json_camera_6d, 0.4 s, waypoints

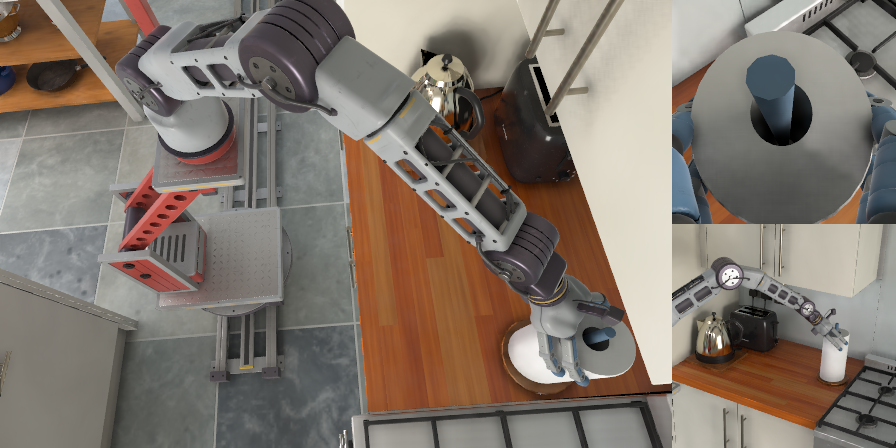R 399 190 674, 61 63 47, -56 77 -30, 100, tips 19 -59 149, 18 57 150, -18 56 151, -18 -56 150. Camera 924, -7 -41 -91
{"arm": {"position": [0.399, 0.190, 0.674], "rotation": [0.555, 0.082, -0.828, -0.560, 0.772, -0.299], "gripper": 0.100, "thumb": [0.019, -0.059, 0.149], "index": [0.018, 0.057, 0.150], "middle": [-0.018, 0.056, 0.151], "ring": [-0.018, -0.056, 0.150]}}

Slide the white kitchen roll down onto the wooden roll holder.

{"arm": {"position": [0.396, 0.190, 0.675], "rotation": [0.552, 0.086, -0.829, -0.566, 0.769, -0.297], "gripper": 0.104, "thumb": [0.019, -0.061, 0.149], "index": [0.018, 0.058, 0.150], "middle": [-0.018, 0.058, 0.151], "ring": [-0.018, -0.057, 0.150]}}
